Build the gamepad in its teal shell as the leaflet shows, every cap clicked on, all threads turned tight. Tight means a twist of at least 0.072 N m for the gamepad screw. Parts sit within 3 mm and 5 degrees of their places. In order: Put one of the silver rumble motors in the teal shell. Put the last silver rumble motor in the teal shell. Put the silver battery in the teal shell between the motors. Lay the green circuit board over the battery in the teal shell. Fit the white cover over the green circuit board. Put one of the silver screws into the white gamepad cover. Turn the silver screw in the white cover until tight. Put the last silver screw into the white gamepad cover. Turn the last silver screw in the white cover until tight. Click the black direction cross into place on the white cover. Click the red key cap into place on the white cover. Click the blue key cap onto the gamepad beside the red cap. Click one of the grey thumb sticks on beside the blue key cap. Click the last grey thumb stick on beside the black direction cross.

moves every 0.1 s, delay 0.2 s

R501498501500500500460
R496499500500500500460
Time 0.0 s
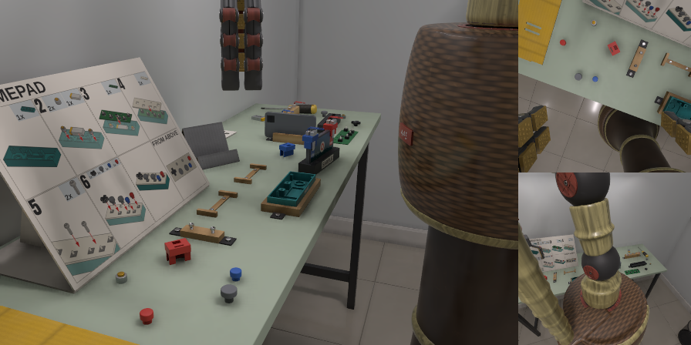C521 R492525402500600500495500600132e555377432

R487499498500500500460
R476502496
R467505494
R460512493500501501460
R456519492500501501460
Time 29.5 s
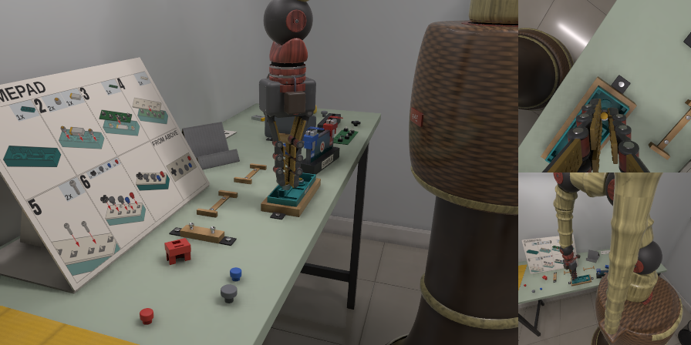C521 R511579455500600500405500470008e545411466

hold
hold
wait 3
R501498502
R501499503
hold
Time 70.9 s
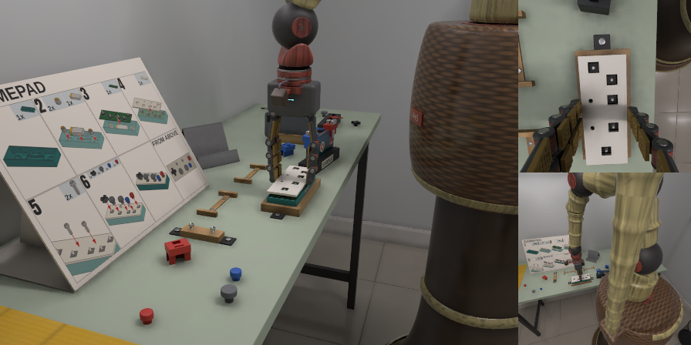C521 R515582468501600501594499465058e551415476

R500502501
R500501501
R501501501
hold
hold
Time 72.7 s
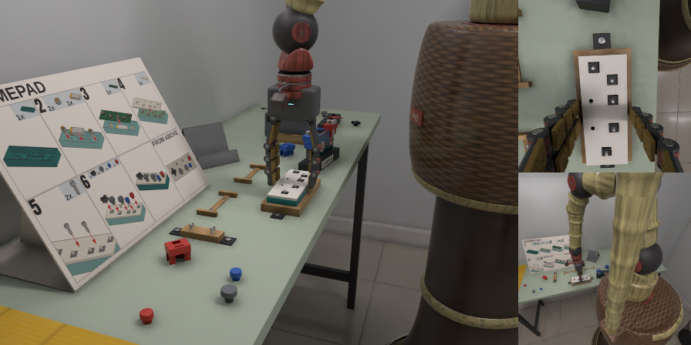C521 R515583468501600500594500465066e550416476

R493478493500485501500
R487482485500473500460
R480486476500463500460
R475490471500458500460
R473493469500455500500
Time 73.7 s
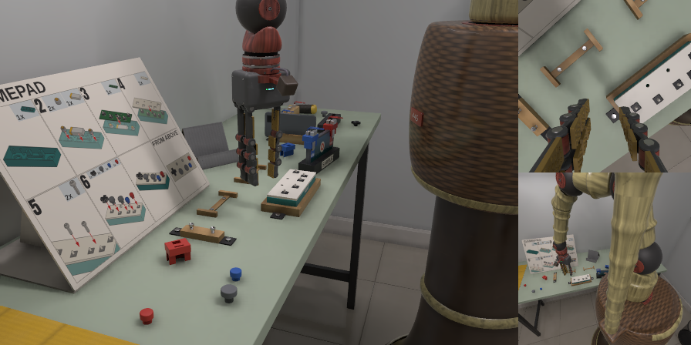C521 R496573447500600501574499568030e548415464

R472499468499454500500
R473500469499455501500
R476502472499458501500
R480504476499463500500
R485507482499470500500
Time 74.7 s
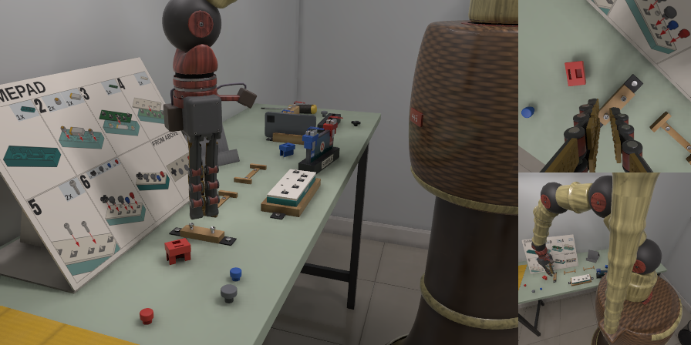C521 R474578423500600500458500591014e539431452

hold
hold
hold
R506506504
R510513507
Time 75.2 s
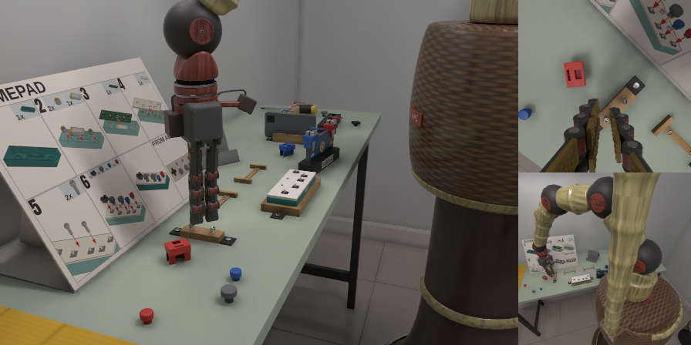C521 R474580422500600500459500591013e538431452

R509514507
R503507503
R501504501
R501503501
R501501501
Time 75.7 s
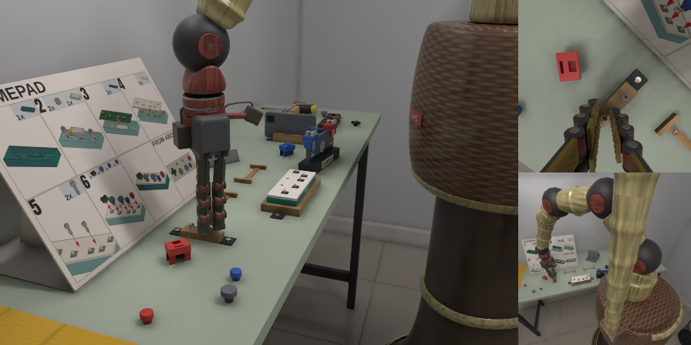C521 R477586424500600500459500591014e538435452

hold
R501499501500500500487
hold
hold
hold
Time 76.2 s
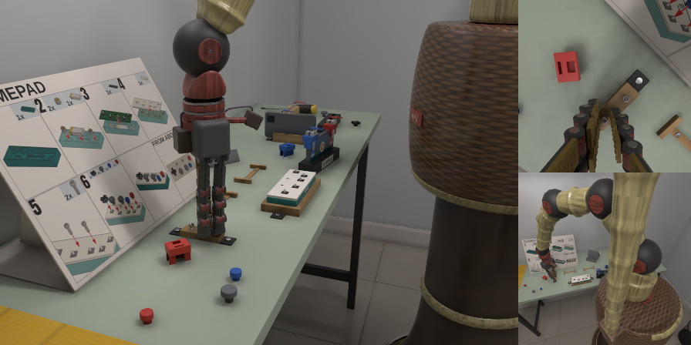C521 R477587424500600500459500591014e538435452

hold
hold
hold
hold
hold
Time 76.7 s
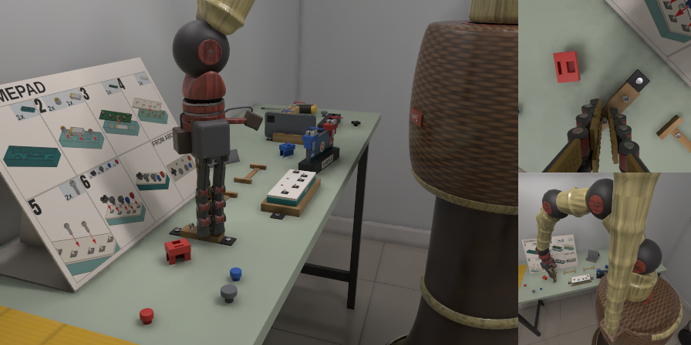C521 R477587424500600500459500591008e538435452

hold
R501488501
R502478502500498500500
R506470508500489500500
R514470517500479500500
R522473528500470500500
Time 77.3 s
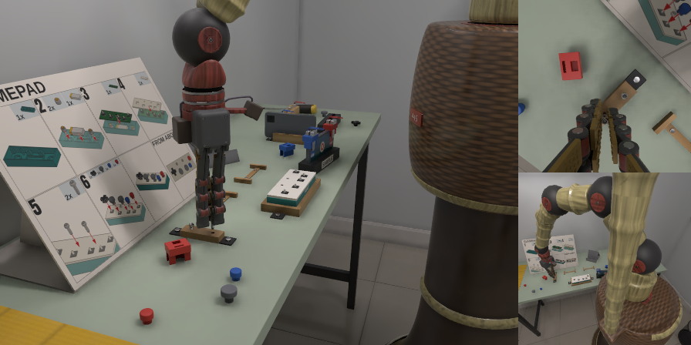C521 R478580425500600500453500588008e540429453

R528478537500464500500
R533486542500461499500
R534490544501461499500e513482522
R534495544501461499500e512487522
R534498543501461500500e512489523
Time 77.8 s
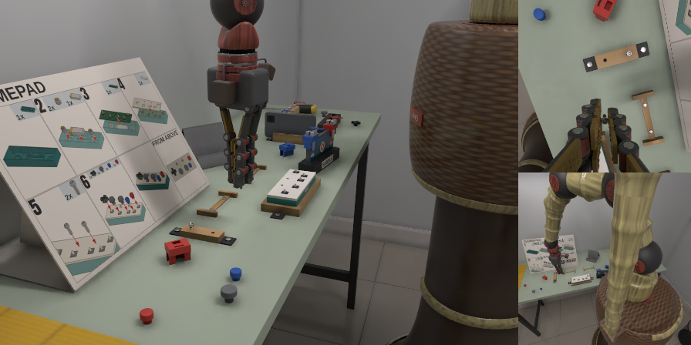C521 R493570444499600499410500543008e548414464

R531502540500464500500
R528506535500468500500
R520511526501474499500
R513513517501481500500
R507512508501489500500
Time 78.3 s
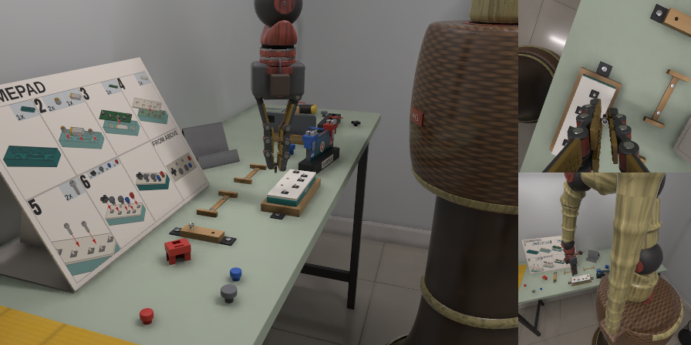C521 R508573462500600499401500483008e553410474

R503508503
R501504501
R501502501
hold
R501499501
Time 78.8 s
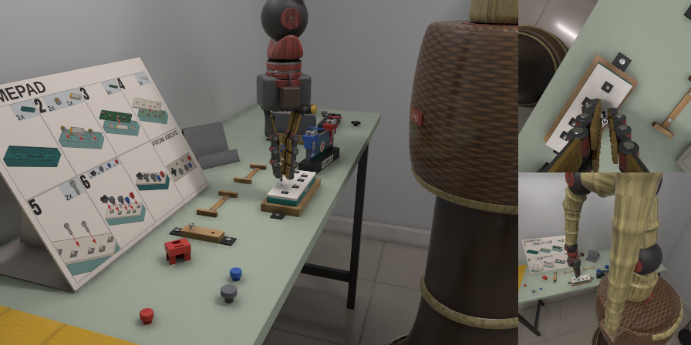C521 R509578464500600500404500474008e551413474

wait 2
R501499501
R502500501
R502501501
R501501501
R501501501
R501502501
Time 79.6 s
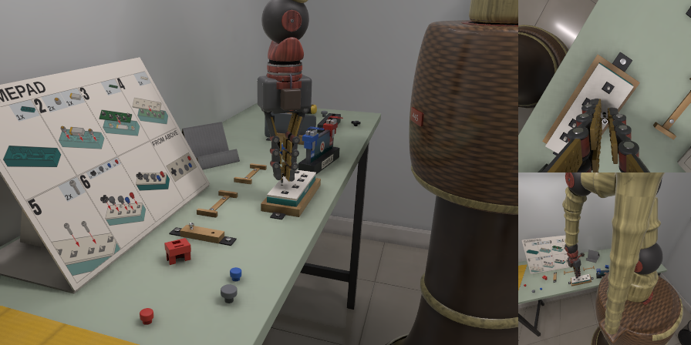C521 R510579464500600500404500474008e551414474

hold
hold
hold
hold
R501501501
R501504501
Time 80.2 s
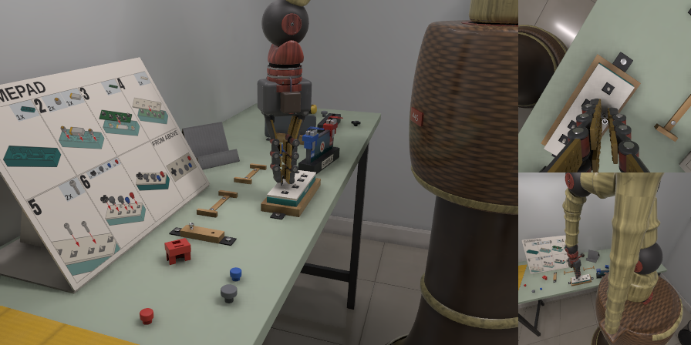C521 R510580464500600500404500474008e551415474

R500505501
R500503501
R501501501
R502501501
hold
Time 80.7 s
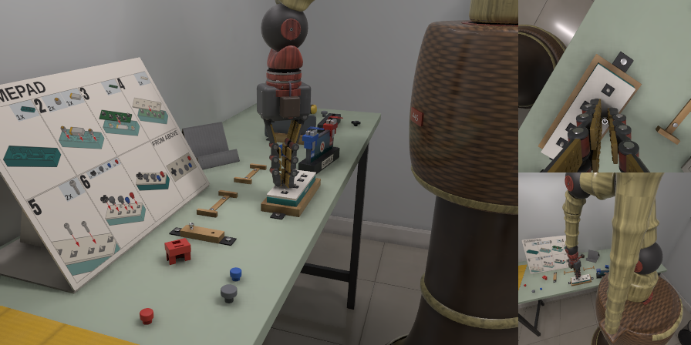C521 R509582464500600500404500474008e549417473

R500500501500504500500
R499499501500523500500
R498499501500544500500
R498499502500555500500
R498499503500558500500
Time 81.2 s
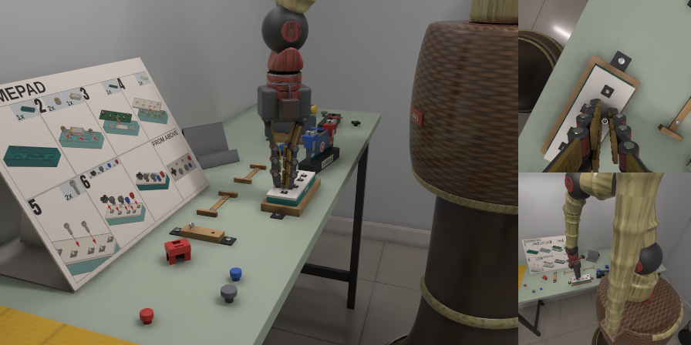C521 R509583464500600500400500496008e549417473

R498499503500558500500
R499499504500558500500
R499499504500557501500
R500499504500557501500
R501499504500557500500
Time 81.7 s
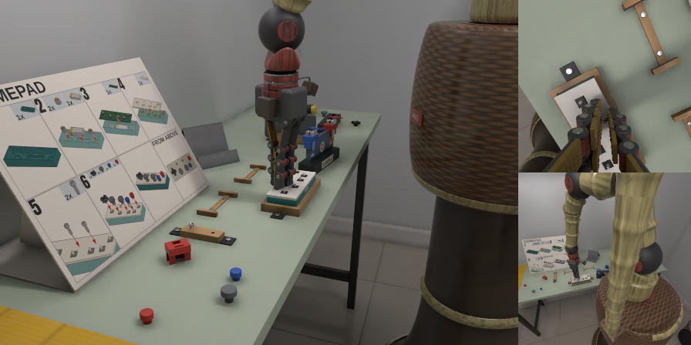C521 R508583465500600500446500584008e548417474

R501499504500558500500
R502499504500558500500
R503498504501558500500
R504498503501557500500
R504498503500557500500
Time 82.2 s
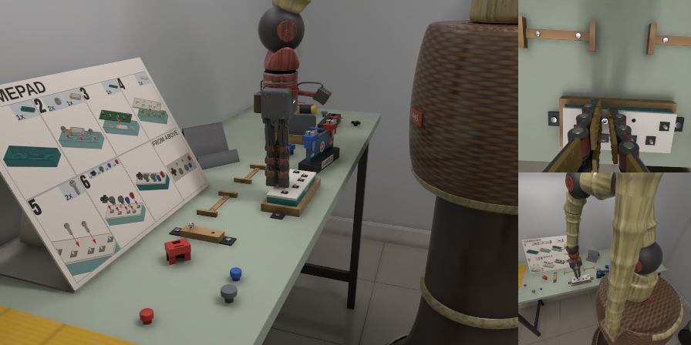C521 R508583467500600500546500589008e548417475

R504499502500558500500
R504498501501558500500
R504498501501557500500
R504499500500557500500
R503499500500558500500
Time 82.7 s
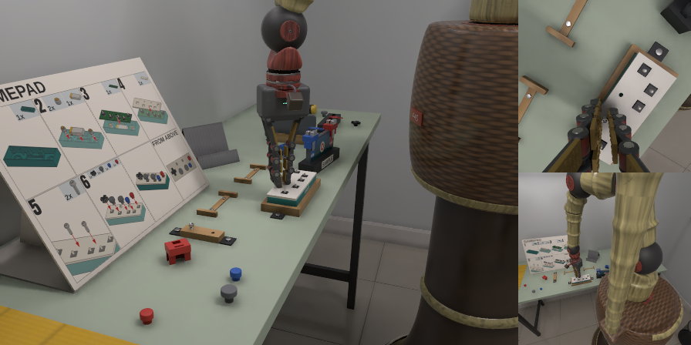C521 R509583467500600501600500504008e548416475

R503498499500558499500
R503498498500558499500
R503498498500554500510
R502498499500534500505
R501498500500513500500
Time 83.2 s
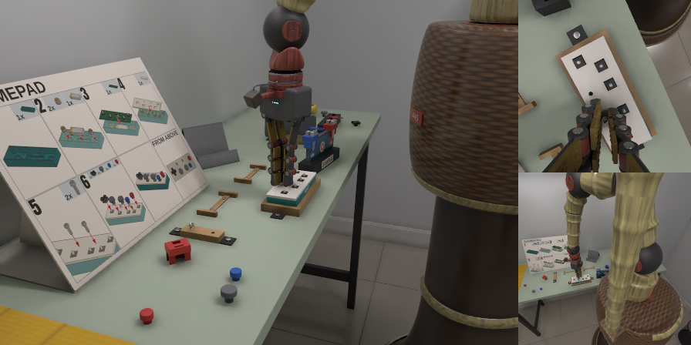C521 R511583466500600500554500416008e548416474

hold
R500499502500496500500
R500497502500476500500
R500495503500456500500
R499495503500445500500
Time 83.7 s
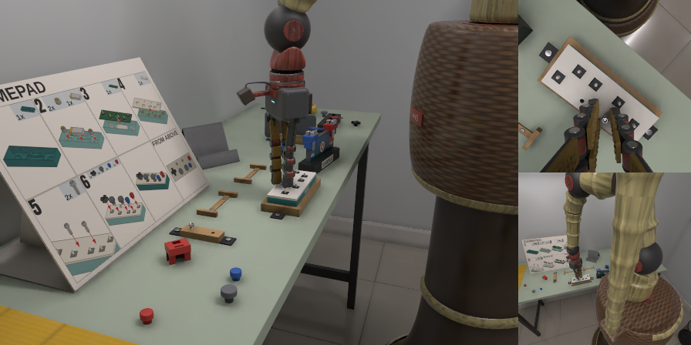C521 R511583466500600500541500409013e548416474

R499497503500443500500
R498498502499442499500
R498498502499442499500
R497498501500443500500
R499498501500443501500
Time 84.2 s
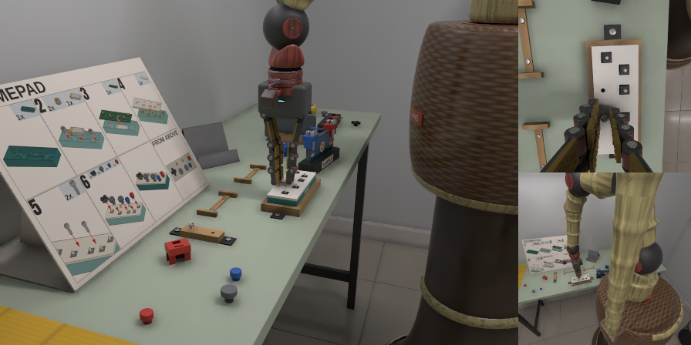C521 R510581467501600500599499485013e548415475

R499498500500443500500
R499498500500443500500
R498499499499443500500
R499499499499442500500
R499498498500442500500
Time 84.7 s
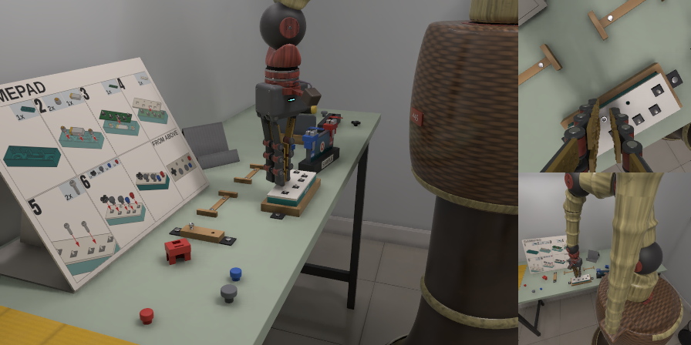C521 R508581467500600501562500578013e547415474

R500498498500443500500
R501498498500443500500
R502499498500443500500
R503498498500443500500
R503498499499443500500
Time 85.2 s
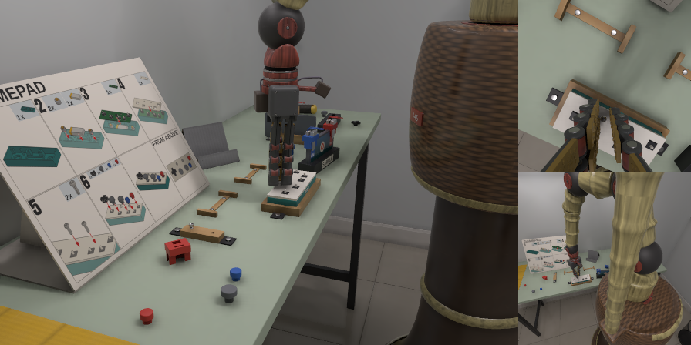C521 R508581465499600500463500593013e547415473

R503498500499442500500
R503499500500442500500
R503500500500443500500
R503501500500447500500
R503500501500466500500
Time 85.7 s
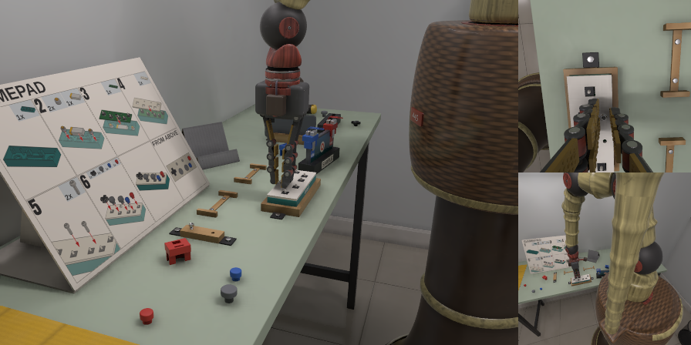C521 R509581464500600500401500514013e547415473

R502499501500487500500
hold
hold
R501499500
R502500500499500500495
hold
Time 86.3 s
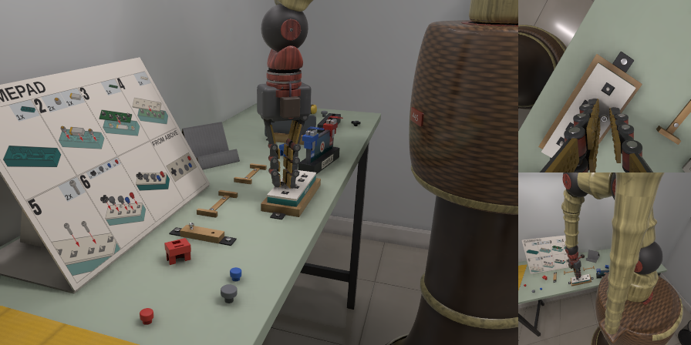C521 R509582464500600500403500474013e547415473

hold
hold
hold
hold
R501498501500504500497
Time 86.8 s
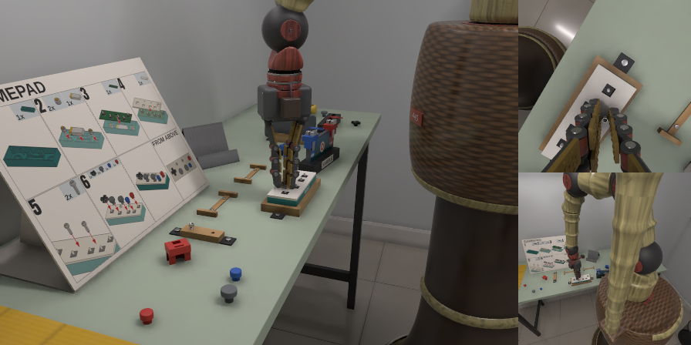C521 R510582464500600499403500474009e547416473

R500498501500523500500
R499498501501544500500
R498498501501555500500
R498498501500557500500
R498498502500558501500
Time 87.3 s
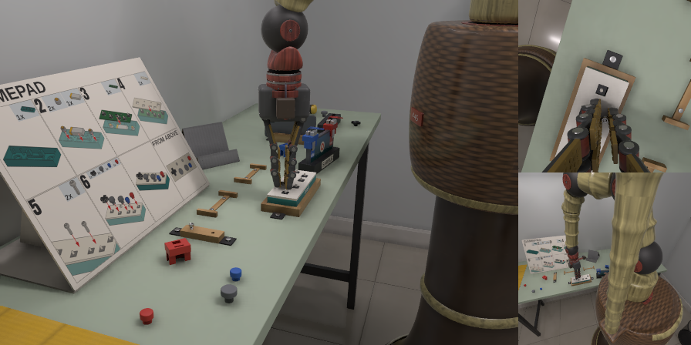C521 R509582464500600500401500517008e546415473

R499498503500558501500
R499498503500557500500
R500499504500557500500
R500499504500557500500
R501498504500557500500
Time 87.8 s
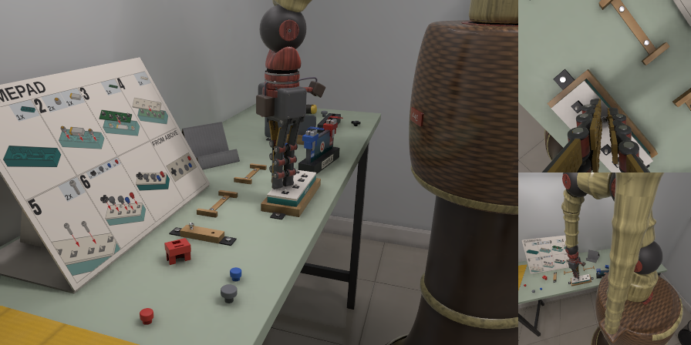C521 R508582465500600500465500594008e545416473

R502498504500558500500
R502498504500558500500
R503498503500557500500
R503498503501557500500
R504498502501557500500
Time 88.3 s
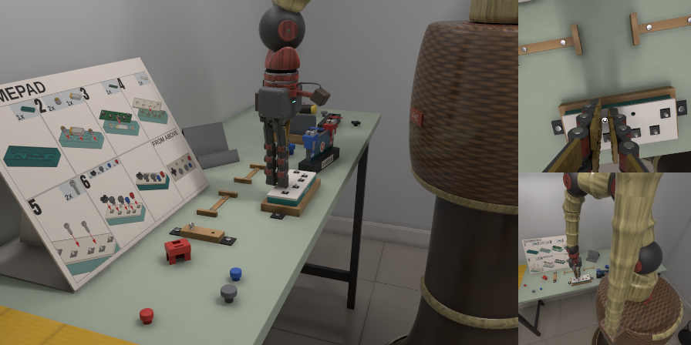C521 R508582466500600500564500577008e545415474

R504499502500557500500
R504498501500558500500
R504498501500558500500
R504499500500557500500
R504499499500557500500
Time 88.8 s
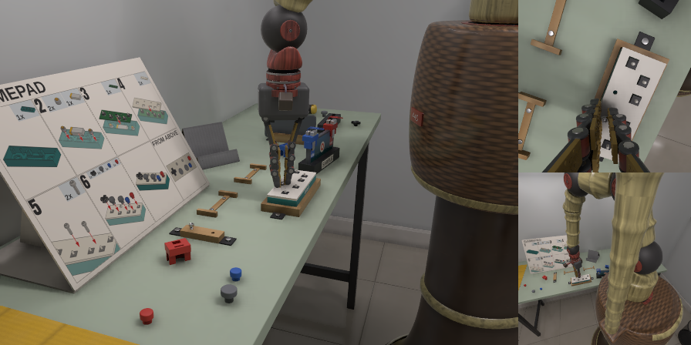C521 R510582467500600501599500483008e546415474

R503498499500557500500
R503498499500554500505
R502498499500534500500
R501498500500513500500
hold
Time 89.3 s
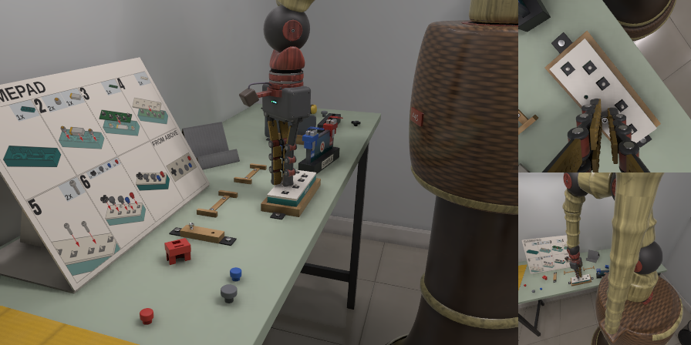C521 R511582466500600500540500408008e546415474

hold
R501499501
R501499501500496500500
R500497502500477500500
R499495503500455500500
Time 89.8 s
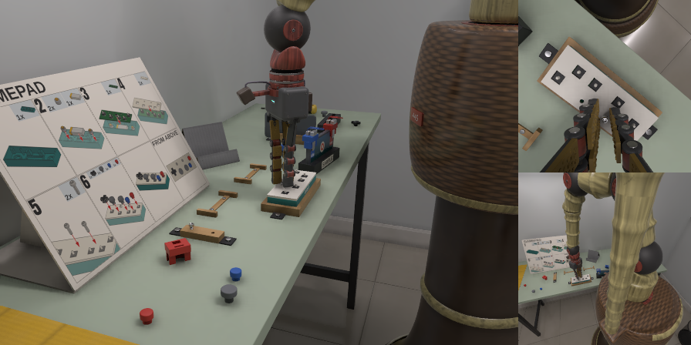C521 R511582466501600500536500407013e546415474

R499495503500445500500
R499497503500443500500
R498498502499443500500
R498499501499443500500
R498499501500442500500
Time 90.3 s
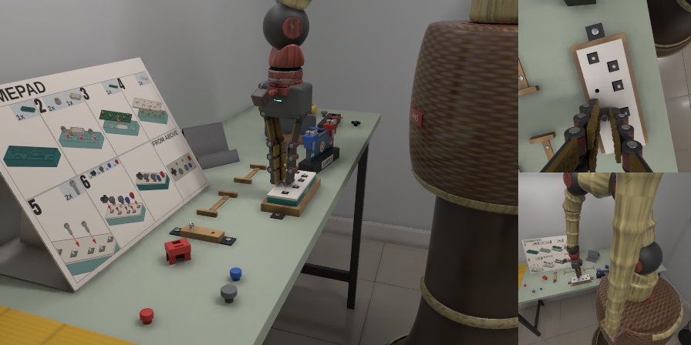C521 R510581467500600501594500465013e546414474

R498498500500442500500
R498498500500443500500
R498498499499443500500
R499498499499443500500
R499498499500443500500
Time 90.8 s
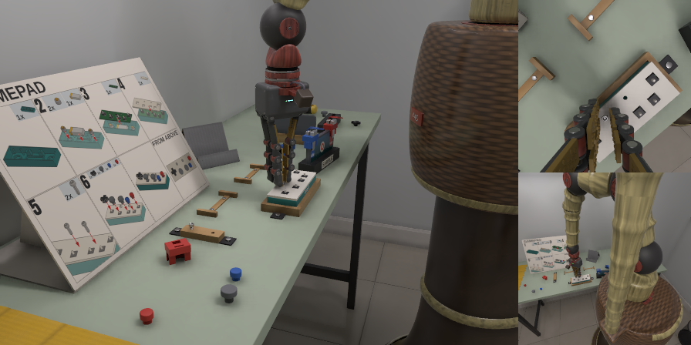C521 R509582467500600501577500563013e545414474

R500498498500442500500
R500498497500442500500
R502498498499443500500
R502499498499443500500
R502498499500443500500
